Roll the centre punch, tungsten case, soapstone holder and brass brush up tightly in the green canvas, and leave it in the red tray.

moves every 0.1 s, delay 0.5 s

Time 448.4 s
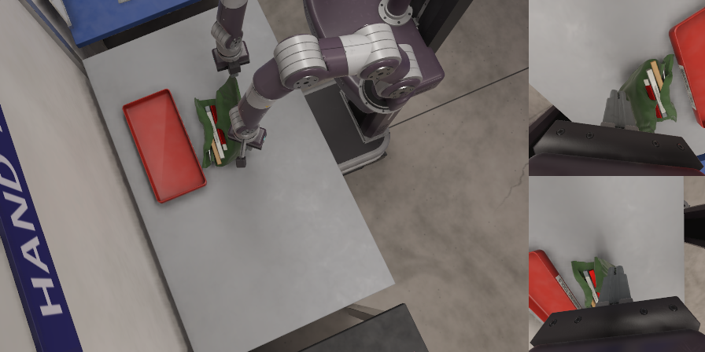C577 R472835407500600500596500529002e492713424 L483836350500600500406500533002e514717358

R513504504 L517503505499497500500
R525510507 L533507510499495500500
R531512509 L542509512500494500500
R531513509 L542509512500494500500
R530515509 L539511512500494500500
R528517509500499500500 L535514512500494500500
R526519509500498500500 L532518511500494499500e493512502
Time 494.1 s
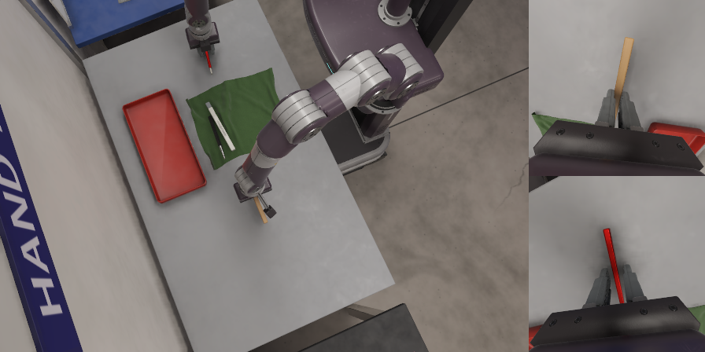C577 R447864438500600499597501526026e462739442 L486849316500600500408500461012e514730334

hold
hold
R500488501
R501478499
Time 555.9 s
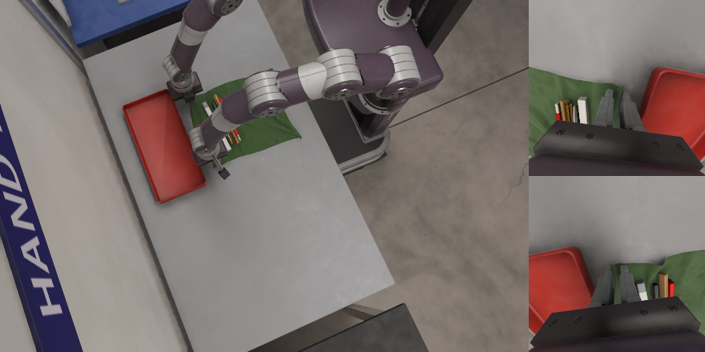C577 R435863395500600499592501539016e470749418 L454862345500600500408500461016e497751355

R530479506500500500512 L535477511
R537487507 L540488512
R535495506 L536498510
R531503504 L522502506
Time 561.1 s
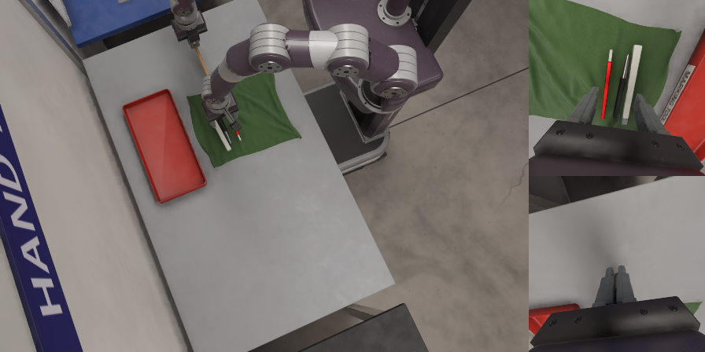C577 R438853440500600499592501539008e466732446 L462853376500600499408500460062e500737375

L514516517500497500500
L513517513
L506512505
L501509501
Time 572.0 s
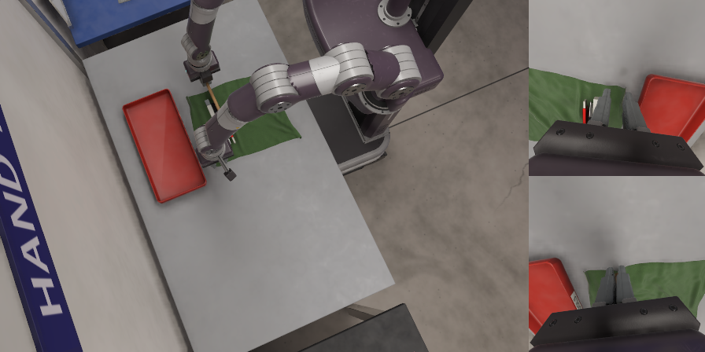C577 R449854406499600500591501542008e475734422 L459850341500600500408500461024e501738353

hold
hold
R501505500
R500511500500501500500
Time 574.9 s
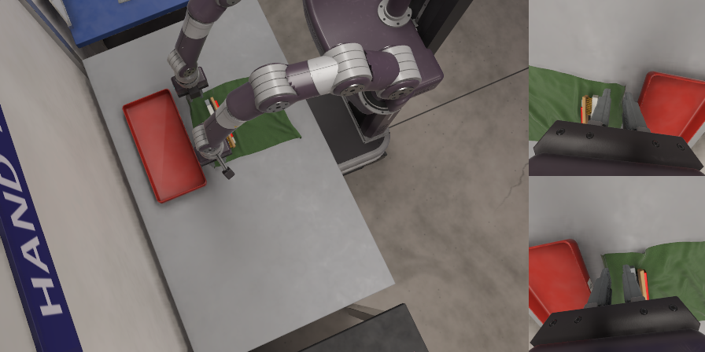C577 R439855395500600500592500539023e473741418 L458852343500600500408500461024e500740354

R494507501500500500497 L497507496500500501496
R489515503 L494514492
R492518503 L495518493
R497515501 L498515498
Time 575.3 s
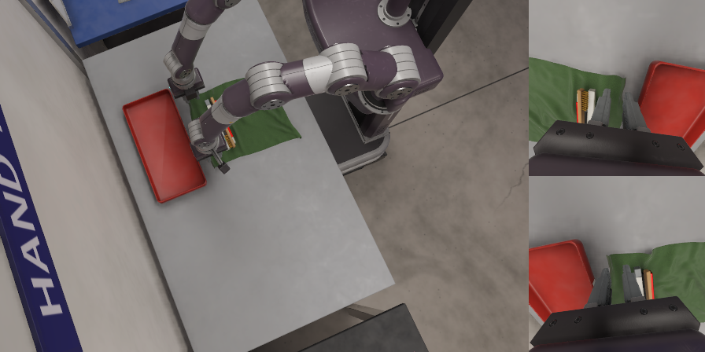C577 R438855395500600500592501539023e473742418 L455854347500600500408500461024e498744357

R501511500 L501511501
R502507500 L502507501
R502505500 L501504500
L500502500500500500500
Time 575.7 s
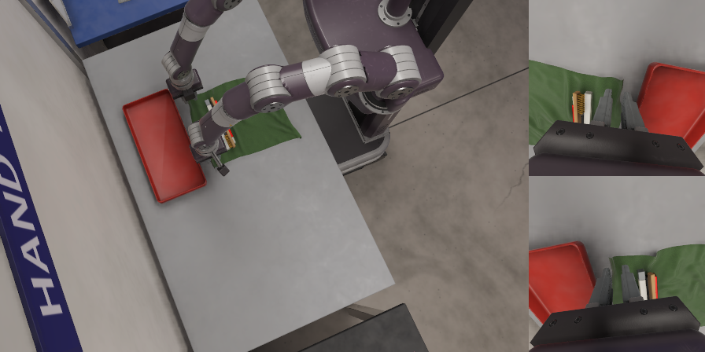C577 R436857395500600500592500540020e471746419 L454856346500600500408500461020e498747356

R500501500 L500501500
hold
hold
R501498501500500500480 L502499501500500500480
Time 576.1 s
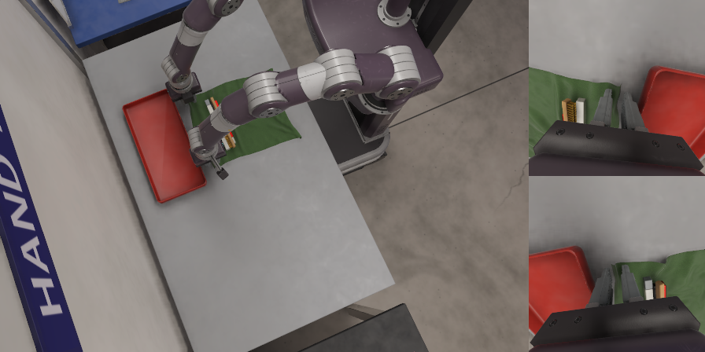C577 R434863395500600500592500539020e470751418 L453863345500600500408500461020e497752355

hold
hold
hold
hold
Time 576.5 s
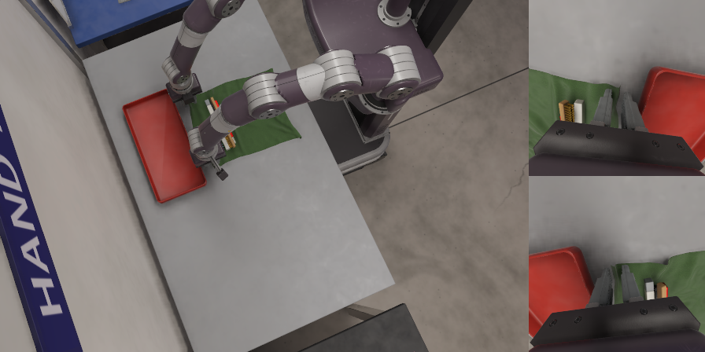C577 R434865395500600500592500540020e470752418 L452864344500600500408500461020e497753355

hold
hold
hold
L501499501
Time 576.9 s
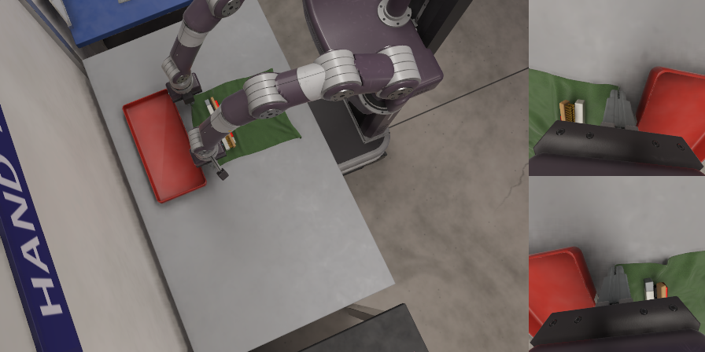C577 R434864395500600500592500539002e470751418 L453864345500600500408500461002e497753355

hold
hold
hold
R503493501 L503491501
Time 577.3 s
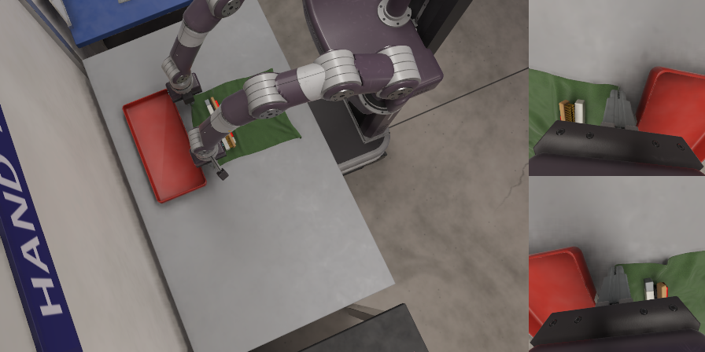C577 R434864395500600500592500539002e470751418 L453864344500600500408500461002e497753355

R505486502 L506483503
R510481504 L511477505
R515480506 L518477507
R520483508 L523480509
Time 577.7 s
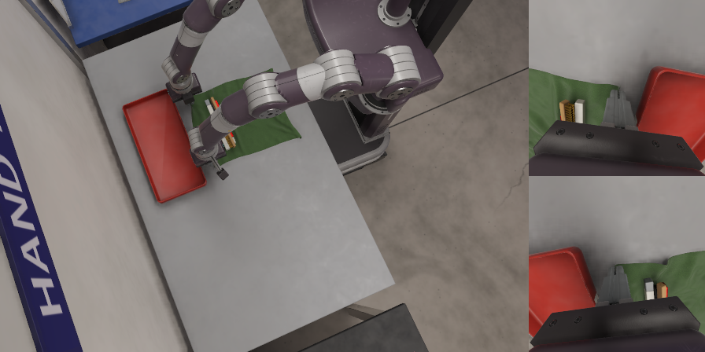C577 R434864395500600500592500539002e470751418 L453864345500600500408500461002e497753355

R523487510 L527486511
R525494511 L528495512
R524499510 L528503511
R521505508 L524508510
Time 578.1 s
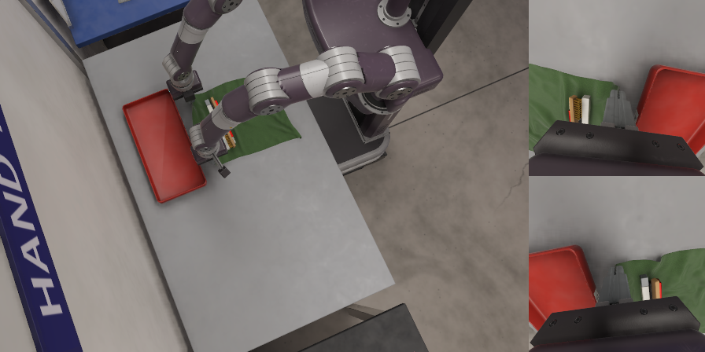C577 R435861396499600500592501539002e471746419 L454859345499600500408499461002e498747356

R516508507500500500514 L518510508500500500514
R510506504 L510507504
hold
hold
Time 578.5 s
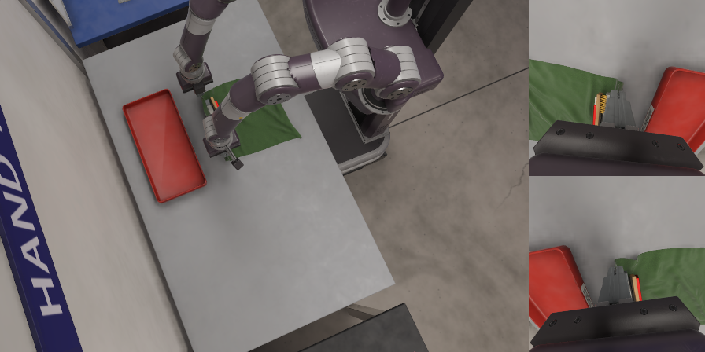C577 R445855400499600500592501539002e475737420 L465853350499600500408499461002e502737358

hold
hold
R506488503 L503489502
R513479506500500500508 L508480504500500500508
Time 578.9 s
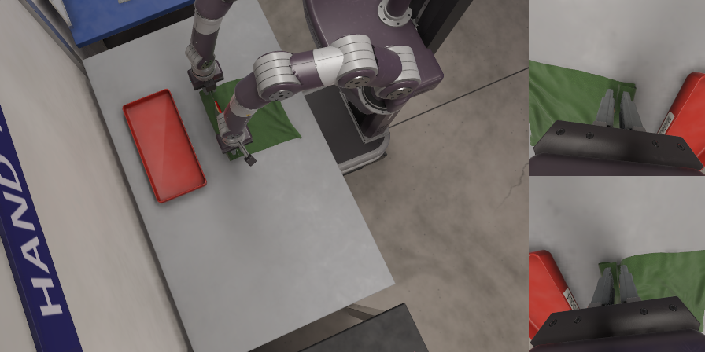C577 R451857402499600500592501539015e476737419 L472856353500600500408500461016e503737359

R528482512 L522481509
R538492516 L533489513
R529497512e508493500 L525496510e503490504
L510499504
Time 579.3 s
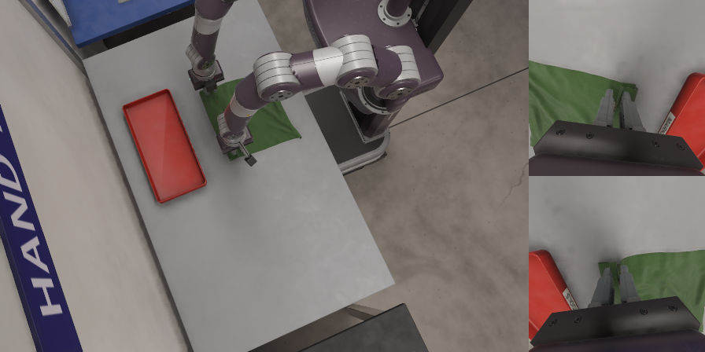C577 R451857402499600500592501539016e476737419 L472856353500600500408500461016e503737359

hold
hold
hold
hold
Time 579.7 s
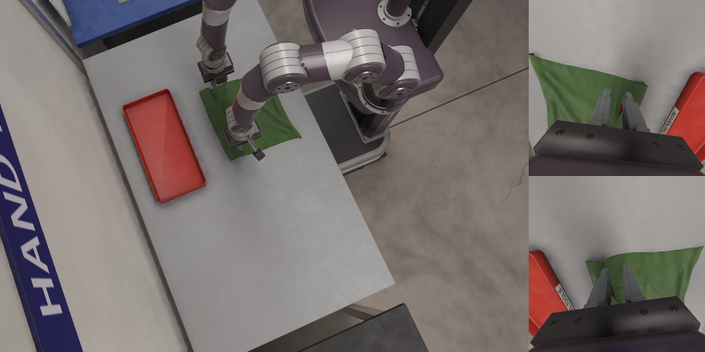C577 R461851407499600500592501539024e481728421 L480850356499600500408499461024e507729361

hold
hold
R519501505 L517501507
R537503510 L534502514
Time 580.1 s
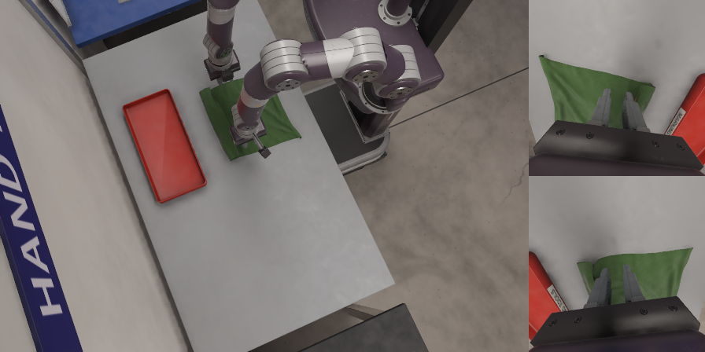C577 R464851408499600500592501539024e481727421 L482850357500600500408500461024e506728361

R547503513 L543502518
R548503513e512499490 L544502518e511497510
R547505513e507500492 L543504517e507500510
R546507513 L542506516
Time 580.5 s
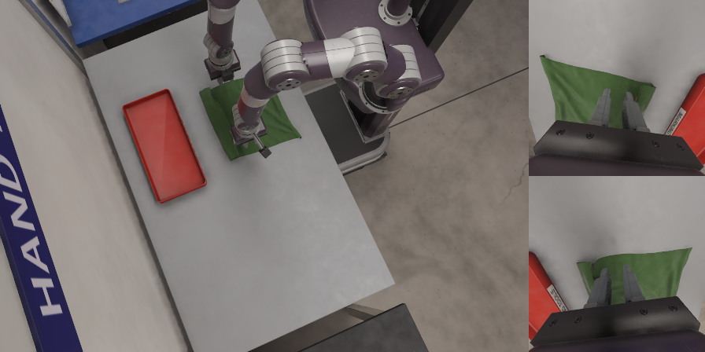C577 R464851408499600500592501539024e482727421 L482850357500600500408500461024e506728361

R545508512 L542506517
R543507512 L540506516
R528503509499500499500 L526503510
R511501504
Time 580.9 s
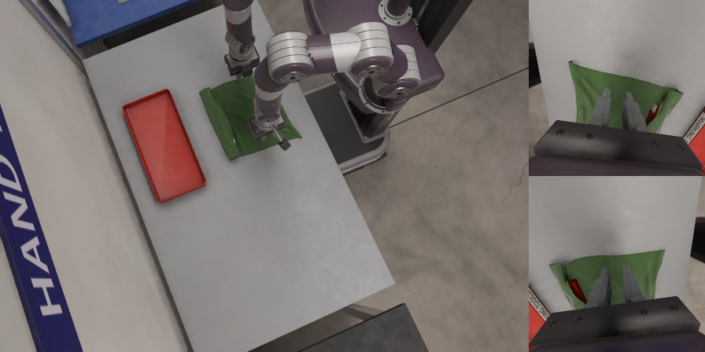C577 R481853412499600499592501540024e487726418 L498851364499600500408499461024e510726365

hold
hold
R500499500
hold
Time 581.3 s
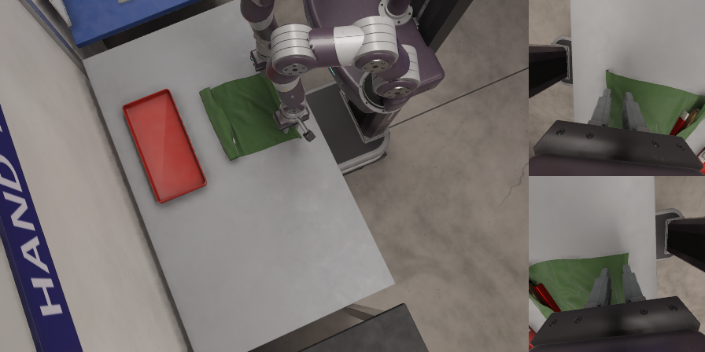C577 R497855417499600500592501539024e494729411 L513854370499600500408499461024e511728371

R499502502e500500501 L501503499e494504499
R495507504e492509503 L499510496
R493512504e488513501 L498514495
R496514502 L499515497
